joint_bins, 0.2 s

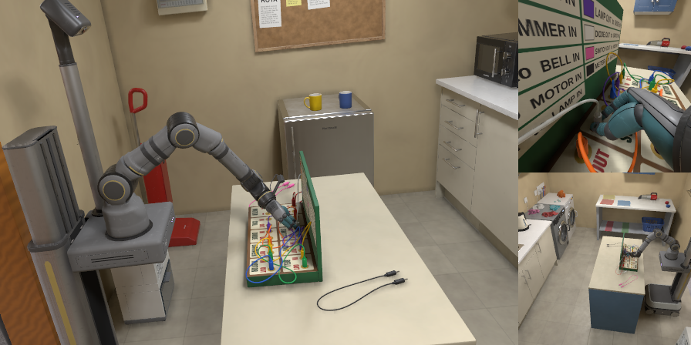R joints 1 50 20 98 84 -59 10, 592 -2 50, 66 -4 -75, -3 -100 2, 2, tips 16 27 105, 14 46 105, 5 38 52. Torso joints 544. Base. Camera 466 -1264 756, 2 93 -37, 99 -5 -9

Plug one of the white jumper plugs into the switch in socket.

129 119 129 135 129 128 129 0 127 115 132 126 143 133 128 127 131 128 128 128 128
